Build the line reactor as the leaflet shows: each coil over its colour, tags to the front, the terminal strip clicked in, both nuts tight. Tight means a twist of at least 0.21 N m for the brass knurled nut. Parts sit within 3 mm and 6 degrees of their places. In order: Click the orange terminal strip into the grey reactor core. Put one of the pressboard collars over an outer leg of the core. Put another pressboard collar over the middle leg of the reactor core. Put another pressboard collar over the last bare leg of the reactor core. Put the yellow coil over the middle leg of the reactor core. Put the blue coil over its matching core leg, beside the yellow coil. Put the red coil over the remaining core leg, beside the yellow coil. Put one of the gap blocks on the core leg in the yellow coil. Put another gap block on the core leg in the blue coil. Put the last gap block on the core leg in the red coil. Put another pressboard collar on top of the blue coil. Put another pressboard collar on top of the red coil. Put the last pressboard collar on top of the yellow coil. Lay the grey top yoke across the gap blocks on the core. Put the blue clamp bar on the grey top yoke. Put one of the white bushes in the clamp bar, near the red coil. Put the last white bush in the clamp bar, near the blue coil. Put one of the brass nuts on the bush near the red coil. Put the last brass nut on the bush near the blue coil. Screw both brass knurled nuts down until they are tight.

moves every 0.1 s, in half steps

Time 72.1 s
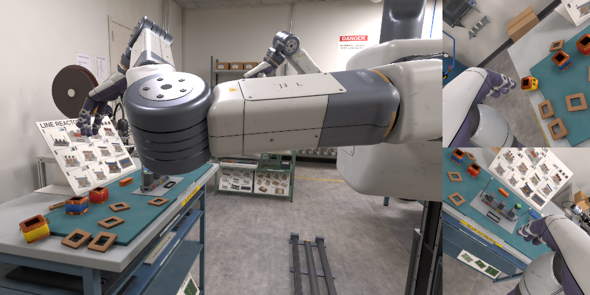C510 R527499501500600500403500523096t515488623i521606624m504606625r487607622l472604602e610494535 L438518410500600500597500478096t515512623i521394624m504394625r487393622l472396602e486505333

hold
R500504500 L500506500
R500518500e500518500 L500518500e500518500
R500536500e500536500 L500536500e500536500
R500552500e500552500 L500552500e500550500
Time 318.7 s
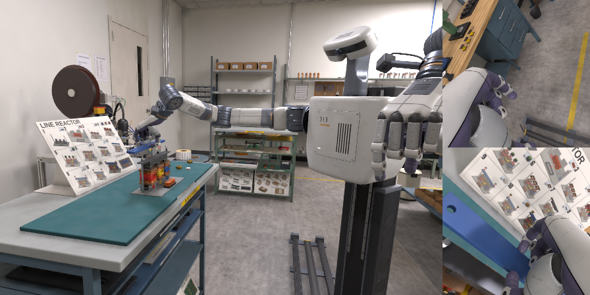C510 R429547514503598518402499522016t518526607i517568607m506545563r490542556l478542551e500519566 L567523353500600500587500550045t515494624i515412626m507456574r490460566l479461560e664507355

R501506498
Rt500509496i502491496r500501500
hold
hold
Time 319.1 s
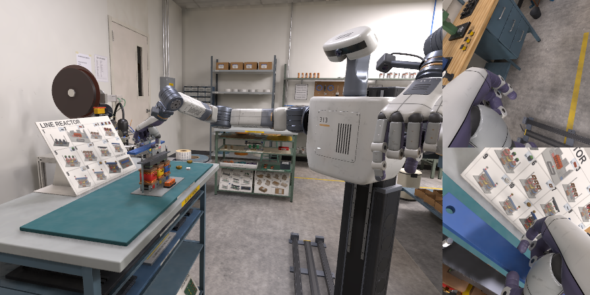C510 R429547514503598517402499522016t517526607i518568607m506545563r490543556l478542551e500520566 L567523353500600500587500550045t515494624i515412626m507456574r490460566l479461560e664507355

hold
hold
hold
hold
R509500505
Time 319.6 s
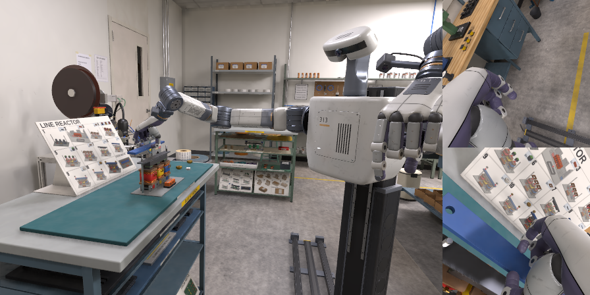C510 R429547514503598517402499522016t517526607i518568607m506545563r490543556l478542551e500520566 L567523353500600500587500550045t515494624i515412626m507456574r490460566l479461560e664507355

R516502509500500497500
R522502514
R524502515
R524502515498500499500
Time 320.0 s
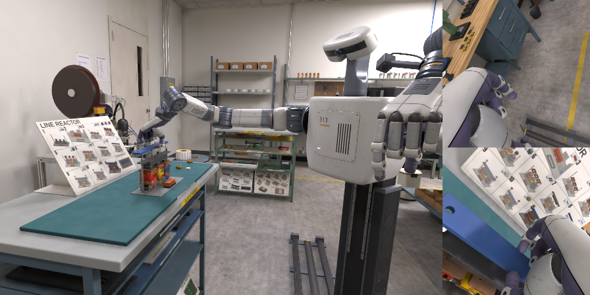C510 R433548517504598517402500522016t517526607i518568607m506545563r490543556l478542551e502520569 L567523353500600500587500550045t515494624i515412626m507456574r490460566l479461560e664507355

R522502511
R513502506
R506502502498502499500
R500502500
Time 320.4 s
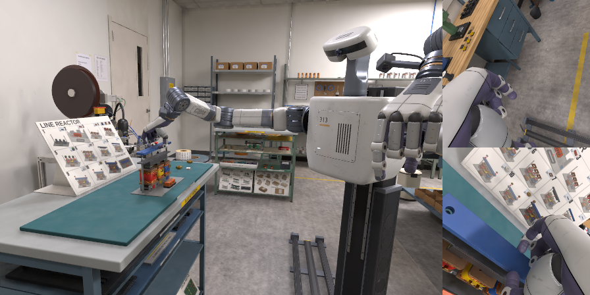C510 R436549518505599516403501522016t517526607i518568607m506545563r490543556l478542551e503520572 L567523353500600500587500550045t515494624i515412626m507456574r490460566l479461560e664507355

hold
hold
hold
R500504500500498500500
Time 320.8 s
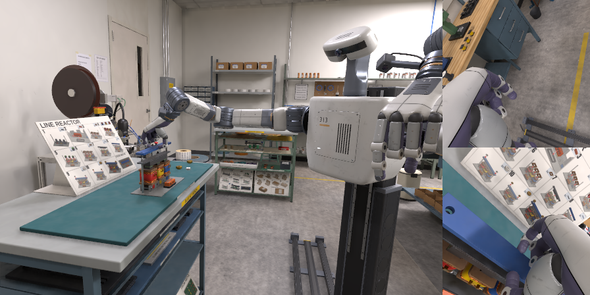C510 R435549518505599516403501523016t517526607i518568607m506545563r490543556l478542551e503521572 L567523353500600500587500550045t515494624i515412626m507456574r490460566l479461560e664507355

R500510500
R500512500499498502500
R500508500
hold
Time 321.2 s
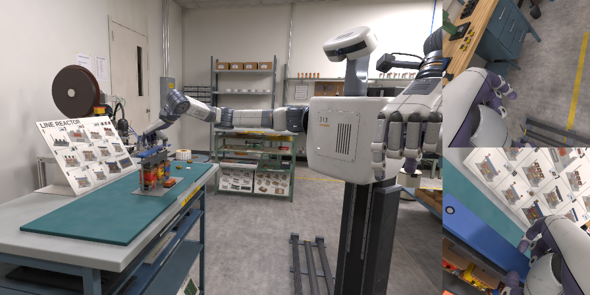C510 R435551518504599515402501521016t517526607i518568607m506545563r490543556l478542551e504521573 L567523353500600500587500550045t515494624i515412626m507456574r490460566l479461560e664507355

hold
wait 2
R500500500
R500504500
R500508500
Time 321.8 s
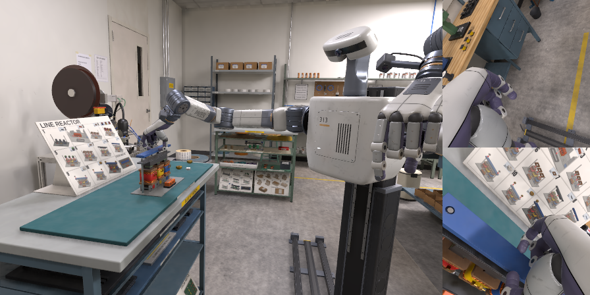C510 R435551518504599515402501521016t517526607i518568607m506545563r490543556l478542551e504521573 L567523353500600500587500550045t515494624i515412626m507456574r490460566l479461560e664507355

R500510500
R500510500
R502510501
R502510501
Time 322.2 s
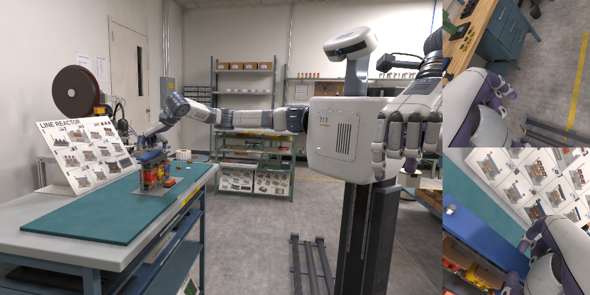C510 R435554518504599515402501521016t517526607i518568607m506545563r490543556l478542551e504522573 L567523353500600500587500550045t515494624i515412626m507456574r490460566l479461560e664507355

R500512500
R500512500
R501510498
R501508498
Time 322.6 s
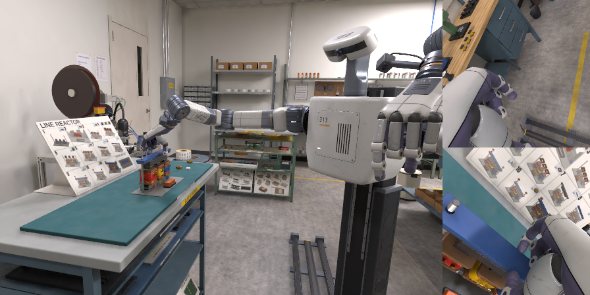C510 R435556518504599515402501521016t517526607i518568607m506545563r490543556l478542551e504523574 L567523353500600500587500550045t515494624i515412626m507456574r490460566l479461560e664507355

hold
R500502500
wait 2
R500502500t500505498i501495498
Rt500501500i500499500
Rt500498500i500502500
Rt499496500i499504500
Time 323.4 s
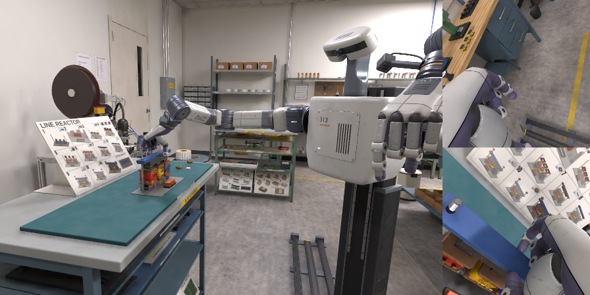C510 R435556518504599515402501521018t517524607i518570607m506545563r490543556l478542551e504523574 L567523353500600500587500550045t515494624i515412626m507456574r490460566l479461560e664507355

Rt499490501i499510501m500499503r500499502l500499501
Rt498491501i498509500m500500506r500498504l500500503
Rt499495500i499505500m500500506r500499503l500499504
Rm500500506r500499506
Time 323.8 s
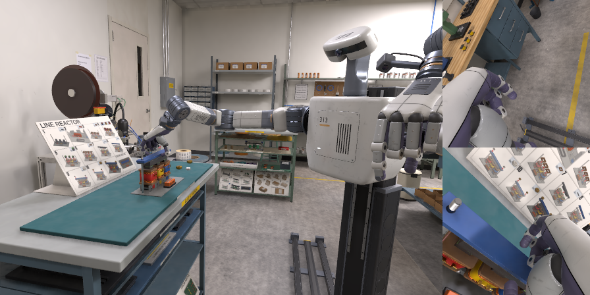C510 R435557518504599515402501521031t515515607i516579608m506544569r490541560l478541555e504523574 L567523353500600500587500550045t515494624i515412626m507456574r490460566l479461560e664507355

Rm500499505l501498504
Rm500499504r500499505
R499486502r500500502l501499503
R499460502497504500500m500500501r500500501
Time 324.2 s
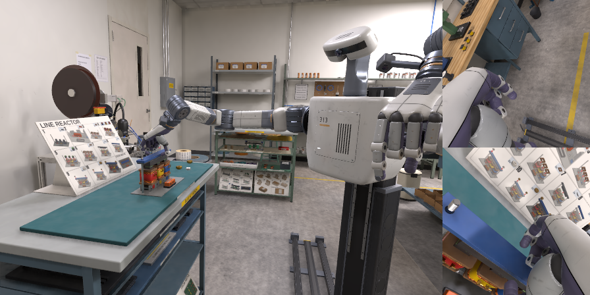C510 R435555518504599515402501522031t516515607i516579608m506543574r490540565l479539559e504523574 L567523353500600500587500550045t515494624i515412626m507456574r490460566l479461560e664507355

R495434514494508500500r500500501
R489418533492512503500l500500501
R478430561489516504500e513474525
R469462587488518505500
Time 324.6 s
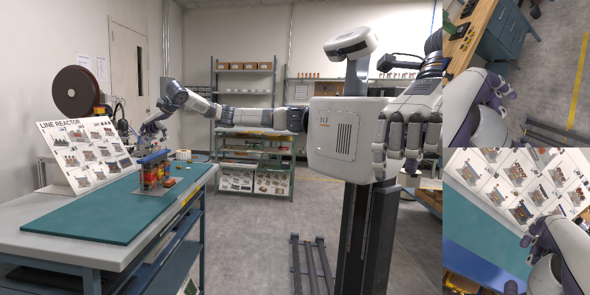C510 R432542525504600509405501530031t516515607i516579608m506543574r490540566l479539560e505519575 L567523353500600500587500550045t515494624i515412626m507456574r490460566l479461560e664507355

R463500603489518504500
R462526607489516504500
R461538605489516506500
R461542605488518508500
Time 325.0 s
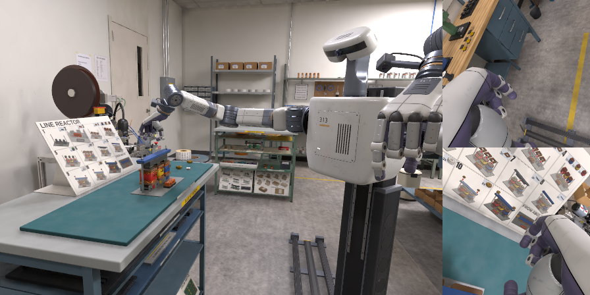C510 R425546545501600501408501540031t516515607i516579608m506543574r490540566l478539560e510519583 L567523353500600500587500550045t515494624i515412626m507456574r490460566l479461560e664507355

R461544605488518508500
R463544603489518506500
R463544606491518508500
R463544603491518508500e520498520
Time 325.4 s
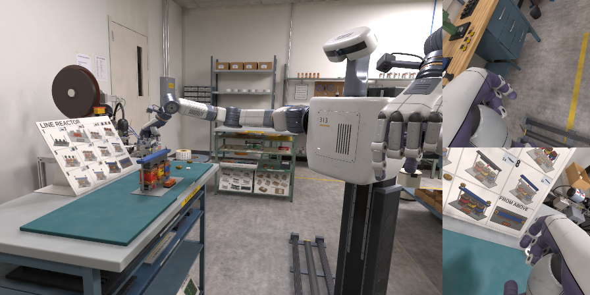C510 R417555565497600494414500551031t516515607i516579608m506543574r490540566l478539560e515521589 L567523353500600500587500550045t515494624i515412626m507456574r490460566l479461560e664507355

R464544604489518509500
R465546600489518509500
R465552597489518509500
R466558590491516508500
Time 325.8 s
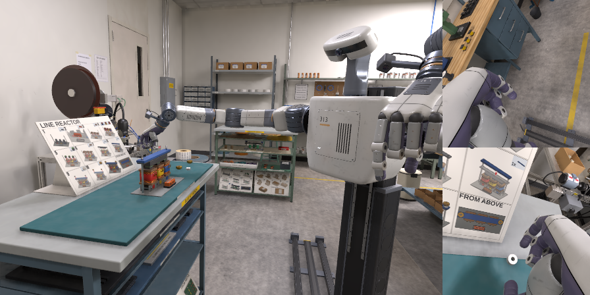C510 R410564584491599487420500560031t516515607i516579608m506543574r490540566l478539560e516522590 L567523353500600500587500550045t515494624i515412626m507456574r490460566l479461560e664507355

R473562573492514509500
R483558549493512508500
R492544525498508506500
hold
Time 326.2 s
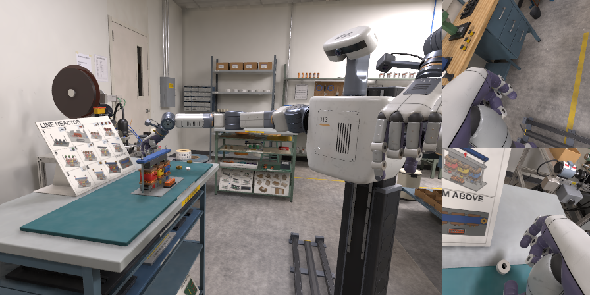C510 R406574593486598484425500566031t516515607i516579608m506543574r490540566l478539560e516525589 L567523353500600500587500550045t515494624i515412626m507456574r490460566l479461560e664507355

hold
hold
R500500500
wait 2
R492518501497502500500t501502500i500499500
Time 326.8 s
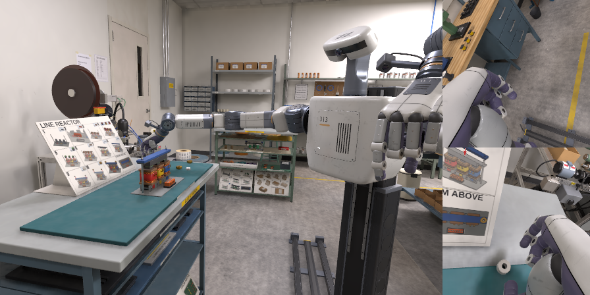C510 R406574593485598484425499566031t516515607i516579608m506543574r490540566l478539560e516525589 L567523353500600500587500550045t515494624i515412626m507456574r490460566l479461560e664507355

R486536501t501506499i501493498m500500499r500500498l500500499
R486552501t500503499i500495500m500500501r500500499l501500500
R493556499t500506499i500495499m500500499l501500499
R499546502t501512497i502490497m500500497r500501498l500501498
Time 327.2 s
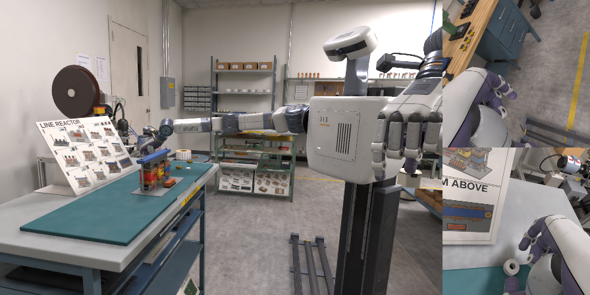C510 R404582593485598483425500567023t516520606i517573607m506543574r490540565l479539559e513528586 L567523353500600500587500550045t515494624i515412626m507456574r490460566l479461560e664507355

R500532500t500501500i500498500m500501500r500500501l500501500
R502516501t500496501i499504502m500500502l500500501
hold
R500502500
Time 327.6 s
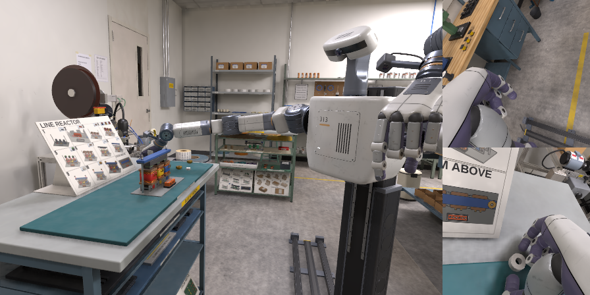C510 R404587593485597483425500567021t516522606i517573607m506543574r490540566l479539559e513530585 L567523353500600500587500550045t515494624i515412626m507456574r490460566l479461560e664507355

hold
Rt500498500
Rt501511500i501488500
hold
Ri501490500
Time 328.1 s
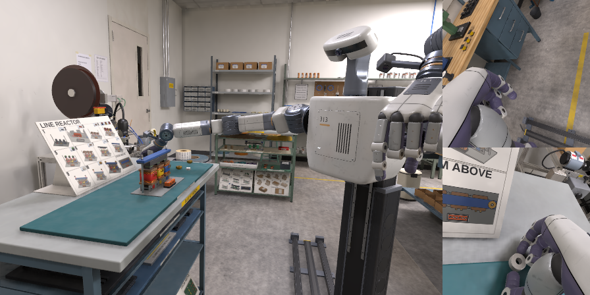C510 R404586592485597483425500567011t517529606i517565608m506543574r490540566l479539559e513530585 L567523353500600500587500550045t515494624i515412626m507456574r490460566l479461560e664507355

Rt501505500
Rt499493500i500498499m500500499
Rt500495499i501496498m500500497r500500497l500500498
Rt500497499m500500497l501500497
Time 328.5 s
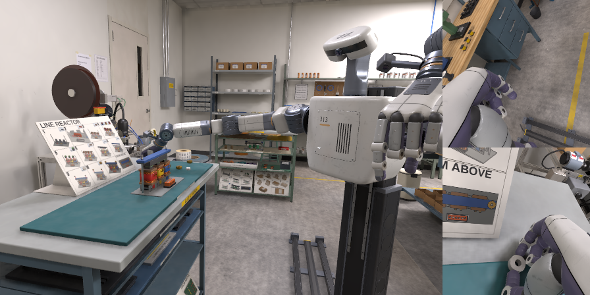C510 R404587593485597483425500567011t517526606i518561608m506543573r490540565l479539559e513530585 L567523353500600500587500550045t515494624i515412626m507456574r490460566l479461560e664507355

Rt500502499i501495498m500500497r500500497
R501486498t500503499m500500497r500500497l501501498
R500464497500498500500t500503499m500500497r500500497l500500498
R503436484500494500500i500496499m500500497r500500497l500500498
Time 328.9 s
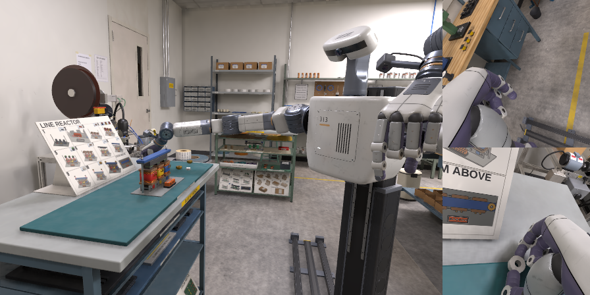C510 R404584592485597483425500566009t517528606i518560607m506543569r490540561l479540555e513529586 L567523353500600500587500550045t515494624i515412626m507456574r490460566l479461560e664507355

R510418461500490500500m500500497r500501497l500500498
R517414432500486500500m500500497l500501498
R523426411500484500500m500501498
R526442395498484499500e508480512
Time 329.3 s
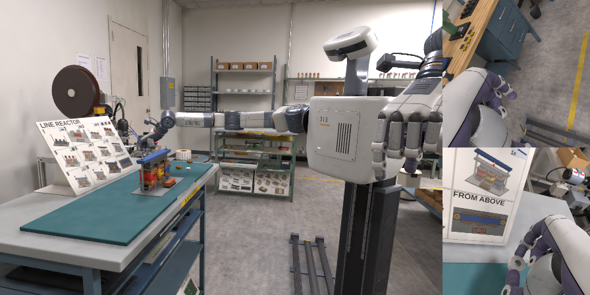C510 R407569582486598483420500560009t518528606i518560608m506544565r490541559l479540553e516524590 L567523353500600500587500550045t515494624i515412626m507456574r490460566l479461560e664507355

R527454388498484499500i501495498m500501499r500501499l500501499
R528460386498484499500
R528462386500484500500
R528462383500484500500
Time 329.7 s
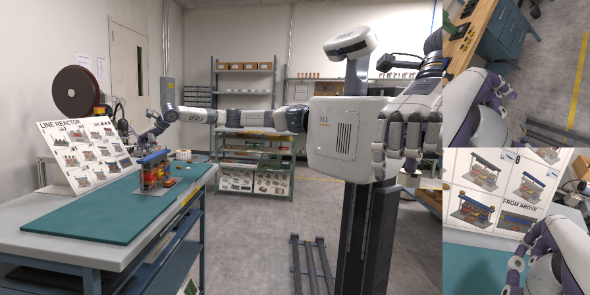C510 R413561560488597481414500552009t518528606i518560608m506545564r490542558l478541552e516522590 L567523353500600500587500550045t515494624i515412626m507456574r490460566l479461560e664507355

R528462383500484500500
R528464383498484499500
R528464383498484499500e474492472
R528464383500484497500e469496462
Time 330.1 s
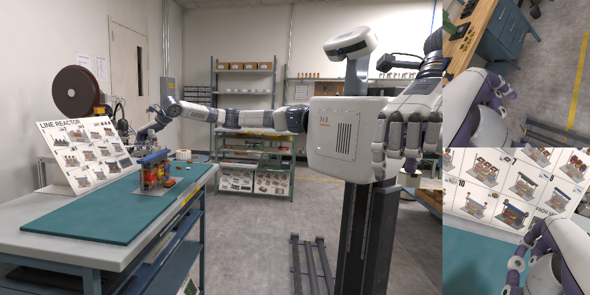C510 R419553538490597480409500542009t518528606i518560608m506545564r490542558l478541552e512522586 L567523353500600500587500550045t515494624i515412626m507456574r490460566l479461560e664507355

R528462383501484498500e468496458
R528464383500484500500e467496455
R528466383500484500500
R529470385498484499500
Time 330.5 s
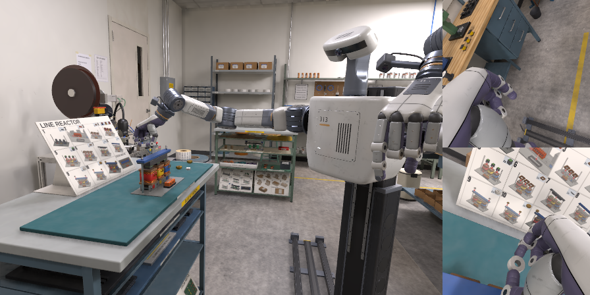C510 R425546515493598479406500533009t518528606i518560608m506545564r490542558l478541552e506521577 L567523353500600500587500550045t515494624i515412626m507456574r490460566l479461560e664507355

R529480385498484499500
R523498401500486500500
R517522429500488500500
R508532464
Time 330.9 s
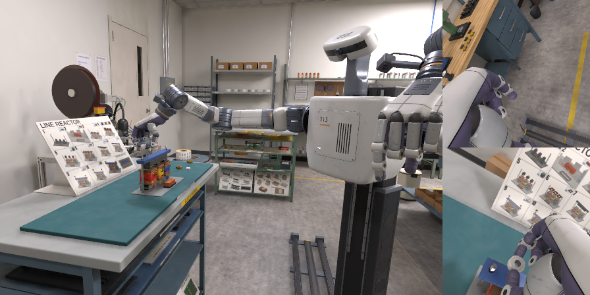C510 R430545496495598479403500524009t518528606i518560608m506545564r490542558l478541552e501522568 L567523353500600500587500550045t515494624i515412626m507456574r490460566l479461560e664507355

R503524487
hold
hold
hold
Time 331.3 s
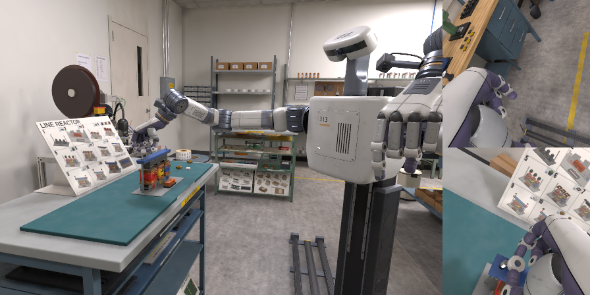C510 R430548495495598478403500523009t518528606i518560608m506545564r490542558l478541552e501523567 L567523353500600500587500550045t515494624i515412626m507456574r490460566l479461560e664507355

hold
hold
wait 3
R500500497
R497500495
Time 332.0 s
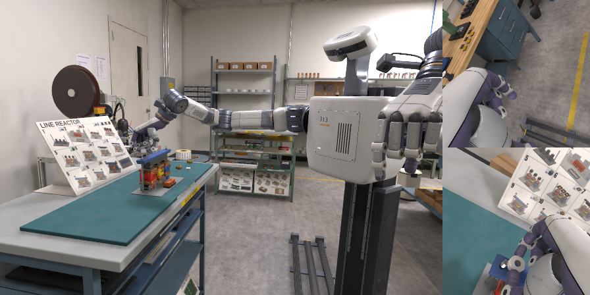C510 R430548495495598478403500523009t518528606i518560608m506545564r490542558l478541552e501523567 L567523353500600500587500550045t515494624i515412626m507456574r490460566l479461560e664507355

R497502492500498500500
R495502490
R498502490t499501500i501495497
R497500492502500501500
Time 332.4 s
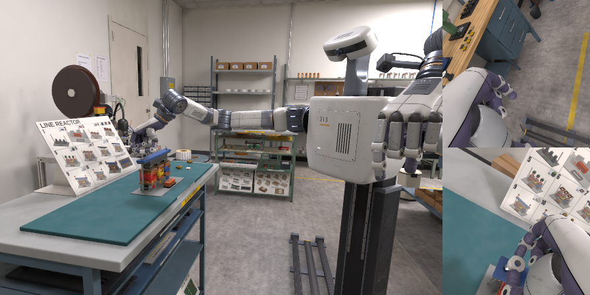C510 R429548493496598478402500522009t518528606i518560608m506545564r490542558l478541552e500524566 L567523353500600500587500550045t515494624i515412626m507456574r490460566l479461560e664507355

R498500493
hold
R500504497
R500508500
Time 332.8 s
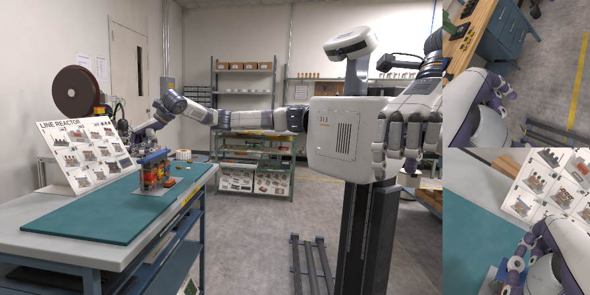C510 R429549492495598479402500522009t517528607i518560608m506545564r490542558l478541552e500524565 L567523353500600500587500550045t515494624i515412626m507456574r490460566l479461560e664507355

R500512500
R500512500
R500512500
R500512500
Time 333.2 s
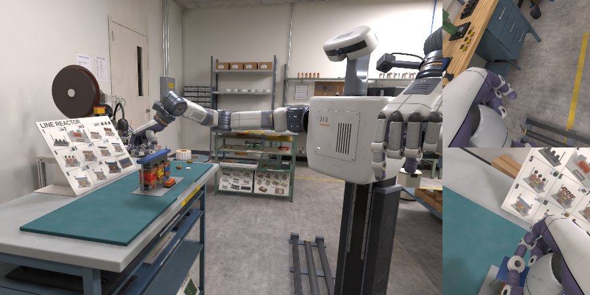C510 R429550492495598479402499522009t517528606i518560607m506545564r490542558l478541552e500524565 L567523353500600500587500550045t515494624i515412626m507456574r490460566l479461560e664507355

R500514500
R500496500
hold
hold
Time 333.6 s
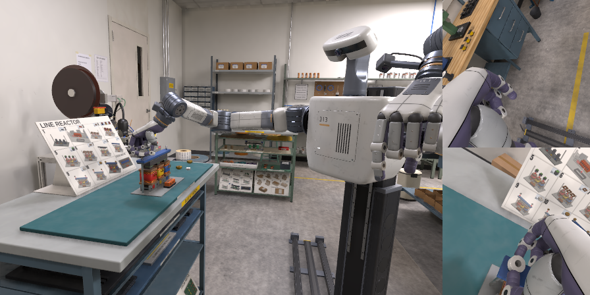C510 R429551492495598479402500522009t517528607i519559607m506545564r490542558l478541552e500525565 L567523353500600500587500550045t515494624i515412626m507456574r490460566l479461560e664507355

hold
hold
hold
R498490499
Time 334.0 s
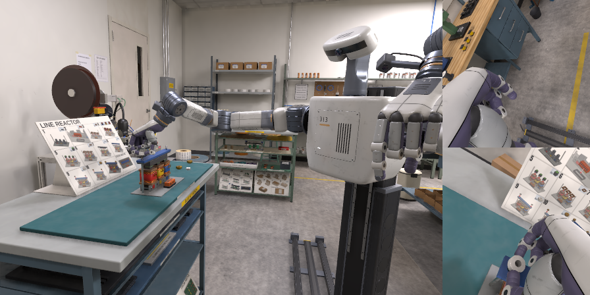C510 R429550492495598479402500522009t517528607i519559607m506545564r490542558l478541552e500525565 L567523353500600500587500550045t515494624i515412626m507456574r490460566l479461560e664507355

R500482500
R500482500
hold
R502498513
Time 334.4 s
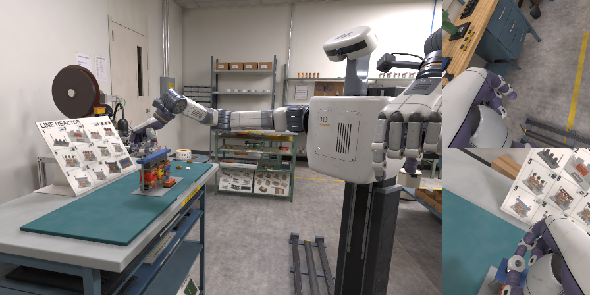C510 R429548492495598479402500522009t517528607i519559607m506545564r490542558l478541552e500524565 L567523353500600500587500550045t515494624i515412626m507456574r490460566l479461560e664507355

R503500521
R504500520
hold
hold
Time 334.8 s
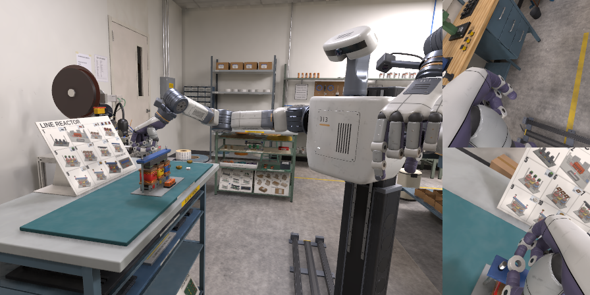C510 R430548495495598479402500522009t517528607i519559607m506545564r490542558l478541552e501524567 L567523353500600500587500550045t515494624i515412626m507456574r490460566l479461560e664507355

hold
hold
hold
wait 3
R498502496
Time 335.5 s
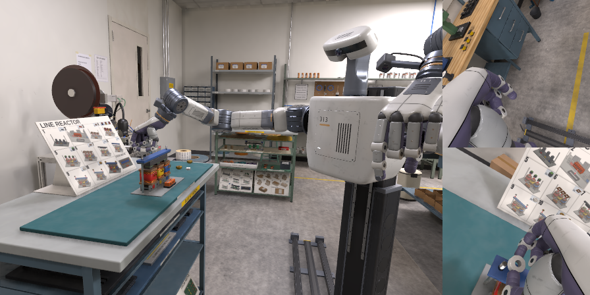C510 R429548495495598479402500522009t517528607i519559607m506545564r490542558l478541552e501524567 L567523353500600500587500550045t515494624i515412626m507456574r490460566l479461560e664507355

R498502493
R498502490
R498502490t500502499
R498502490
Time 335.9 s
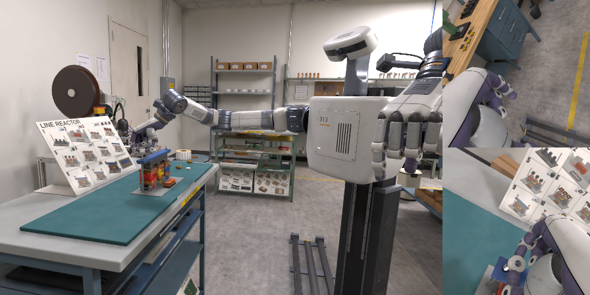C510 R429548493495598479402500522009t517528607i519559607m506545564r490542558l478541552e500524566 L567523353500600500587500550045t515494624i515412626m507456574r490460566l479461560e664507355

R498502493
hold
R500502497
R500506497
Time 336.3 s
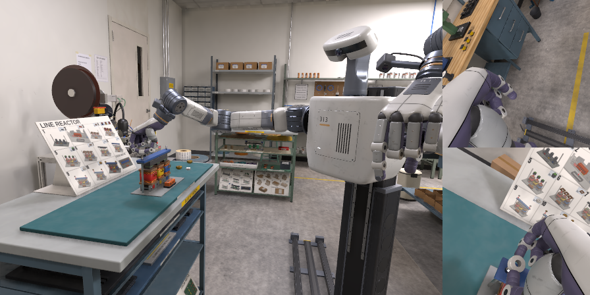C510 R429549492495598479402500522009t517528607i518559607m506545564r490542558l478541552e500524565 L567523353500600500587500550045t515494624i515412626m507456574r490460566l479461560e664507355

R500510497
R500512500t500502498i501497499
R500512500
R500510500
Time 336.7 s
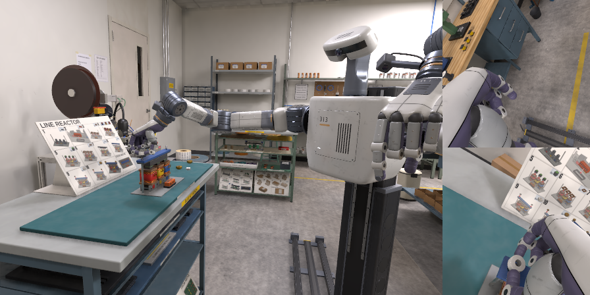C510 R429551492495598479402500522009t517528606i519559607m506545564r490542558l478541552e500525565 L567523353500600500587500550045t515494624i515412626m507456574r490460566l479461560e664507355

R500510500
R500510500
R500512500
R500512500
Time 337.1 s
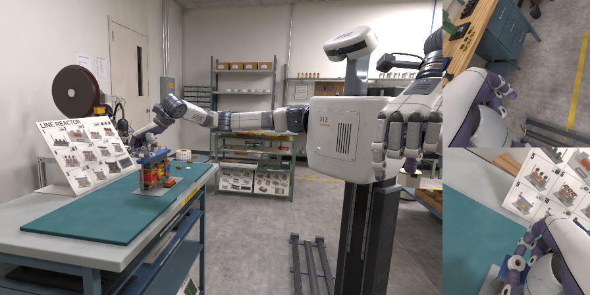C510 R429553492495598479402500522009t517528606i519559608m506545564r490542558l478541552e500526565 L567523353500600500587500550045t515494624i515412626m507456574r490460566l479461560e664507355

R500512500
R500510500
R500508500
hold
